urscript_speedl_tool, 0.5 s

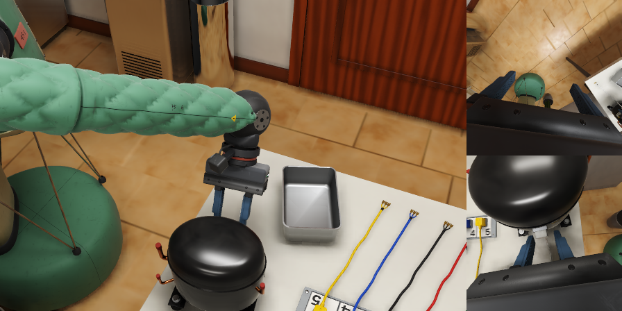R -16 824 614, -15 84 -52, -96 0 28, 39. L 49 568 1252, 0 100 0, 24 0 -97, 110. Camera 913, -1 72 69, 100 1 0

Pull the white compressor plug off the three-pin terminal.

speedl(in_tool([0.000, 0.000, 0.000, 0.00, 0.00, 0.00]), a=5) # right
rq_move(255) # right
speedl(in_tool([0.000, 0.001, 0.000, 0.00, 0.00, 0.00]), a=5) # left
rq_move(0) # left
